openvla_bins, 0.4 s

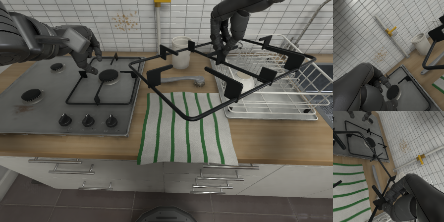R 138 -149 356, 16 53 84, -67 -57 48, 0, tips 15 42 124, 21 55 126, 6 53 126, -11 48 120, -27 49 109. L -189 -127 398, 5 34 94, -13 93 -33, 14, tips 15 -26 124, 15 -67 125, 7 -43 74, -10 -40 66, -22 -40 59. Base. Head 0 45. Camera 611, -1 -65 -76

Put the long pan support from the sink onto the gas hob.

126 128 128 128 128 128 0 128 128 128 128 128 128 128 128 128 128 128 128 128 128 128 126 128 128 128 129 128 38 128 128 128 128 128 128 128 128 128 128 128 128 128 128 128 141 188 135 128 128
